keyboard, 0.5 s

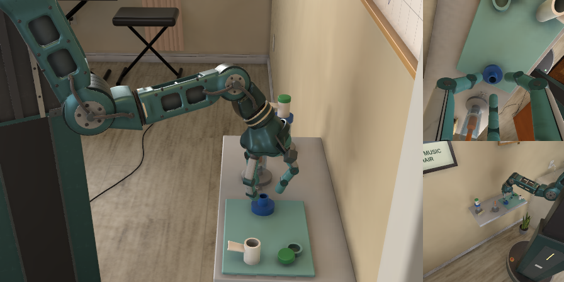R 103 643 947, 0 100 0, -100 0 8, 48, tips 0 -32 152, 28 16 152, -28 16 152. Base. Camera 702, 0 49 87, 100 1 0

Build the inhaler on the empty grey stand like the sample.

> d2 f21 s1 x21 thumb 0 12 0 index -10 -6 0 middle 9 -6 0
